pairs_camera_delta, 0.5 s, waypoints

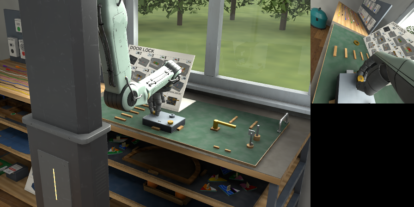R 1 34 1734, -2 93 37, -36 -35 87, 15, tips 19 35 148, 31 71 150, 7 68 150, -13 49 73. Base. Camera 735, 1 -93 -37

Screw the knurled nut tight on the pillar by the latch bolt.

position x=+2 y=+1 z=-3 rotation rx=-0.3 ry=+19.5 rz=+7.5 grip=-15 thumb thumb_x=+3 thumb_y=+24 thumb_z=-8 index index_x=-3 index_y=-15 index_z=-5 middle middle_x=+0 middle_y=-12 middle_z=-7 ring ring_x=+0 ring_y=+2 ring_z=-5 | base forward=+0 left=+0 turn_left=+0.0
